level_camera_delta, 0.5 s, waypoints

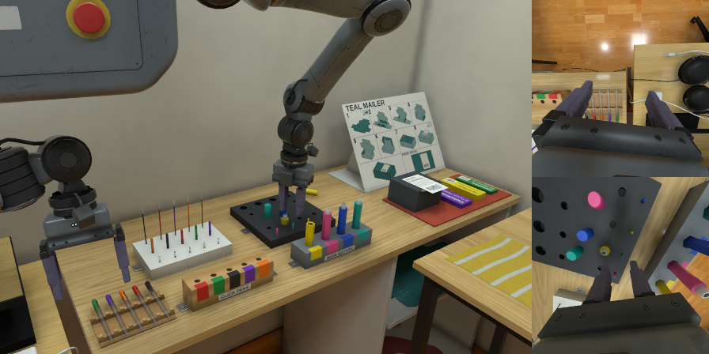R 79 531 1015, 0 100 0, 89 0 -45, 35. L -275 454 588, 15 97 -19, -93 7 -37, 94. Base. Camera 624, 1 40 92, 100 -2 0

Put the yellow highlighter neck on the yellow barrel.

R486519534500500500500 L500500500 B500500500
